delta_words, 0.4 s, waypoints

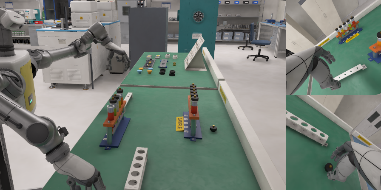R -158 521 605, 0 100 1, 95 1 -30, 44, tips 14 21 134, 26 81 135, 6 81 135, -11 43 71. L -139 344 1444, 0 100 0, -100 0 6, 69, tips 12 -8 134, 26 -93 136, 7 -94 136, -11 -44 71. Base. Camera 567, 0 33 94, 100 0 0

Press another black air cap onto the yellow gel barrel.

R down 21 tipnear 1 close 9t501505500i500495500m500495500r500500500 L right 0 tipaway 0 close 1t500500500i500500500m500501500r500500500
